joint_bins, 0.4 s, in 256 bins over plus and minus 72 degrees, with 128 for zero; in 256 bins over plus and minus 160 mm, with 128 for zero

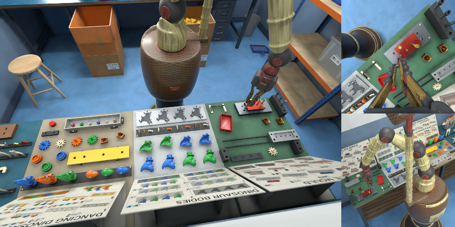R joints -46 20 35 97 0 28 85, 388 374 111, 0 -1 -100, 62 78 -1, 8. Torso joints 278. Base. Camera 877 -134 800, -56 10 -83, 14 99 2

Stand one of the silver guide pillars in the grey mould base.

128 130 130 127 129 124 128 0 128 128 128 128
